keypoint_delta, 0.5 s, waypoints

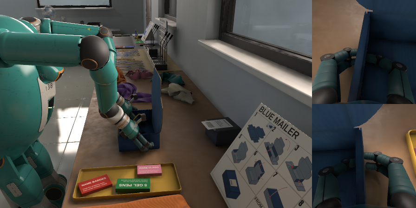R -24 556 906, 67 74 8, 12 0 -99, 6, tips 0 -16 128, 12 6 133, -12 10 128. L -74 562 1152, 65 73 23, 25 8 -97, 5, tips 0 11 128, 12 -11 130, -12 -11 130. Base. Camera 576, 0 38 93, 100 0 0

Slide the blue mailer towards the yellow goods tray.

R499501500500500510503499490t500495500i500506500m500505500 L499501501503500488498499507t500505500i500494501m500494501 B500499500
